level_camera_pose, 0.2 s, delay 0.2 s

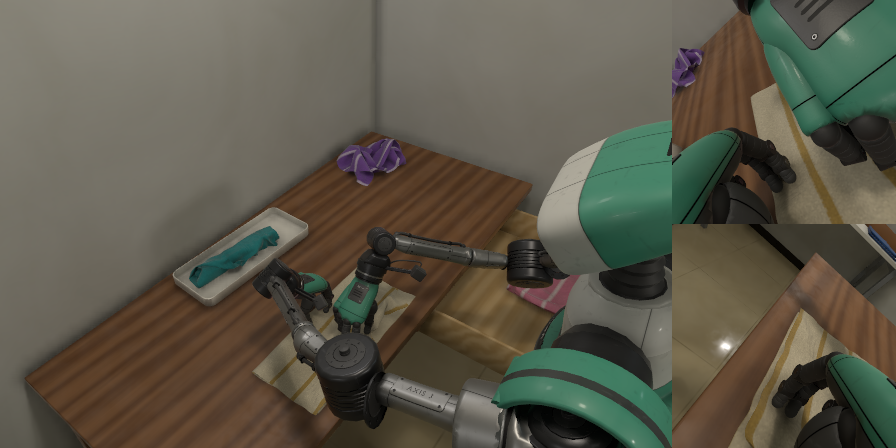R 20 913 747, 0 100 0, -58 0 -81, 36, tips 15 21 125, 24 72 126, 6 71 126, -10 40 66, -22 39 59. L -79 913 819, 0 100 2, -57 1 -82, 37, tips 15 -20 124, 24 -72 126, 6 -72 125, -10 -41 66, -21 -39 59. Base. Camera 1708, -2 62 78, 100 4 0
R505728437500600500442500419036t500500500i500500500m500500500r500500500l500500500 L480728455500600502443501418037t500500500i500500500m500500500r500500500l500500500 B500500500

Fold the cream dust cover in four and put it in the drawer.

R505729437501600500442501418020t500508500i500491500m500491500 L480729455499600501442500418023t500494500i500509500m500508500l500501500
